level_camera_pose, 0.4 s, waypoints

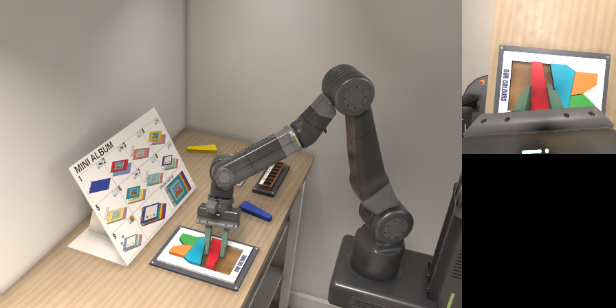R -3 876 1044, -7 94 -33, -98 -1 19, 31. Base. Camera 906, 2 48 87, 100 -5 0
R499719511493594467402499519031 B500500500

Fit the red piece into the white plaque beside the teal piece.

R500720512493593464402499519022
